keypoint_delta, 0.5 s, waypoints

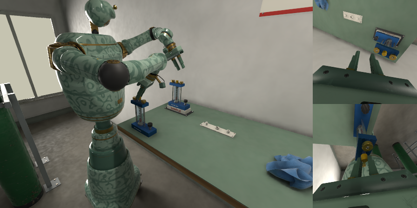R -95 261 743, -47 87 17, -34 0 -94, 18. L 153 146 954, 47 88 -13, -61 42 67, 30. Base. Camera 467, 0 39 92, 100 1 0

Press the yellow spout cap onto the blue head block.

R500515500497500490504500509 L500500500 B500500500
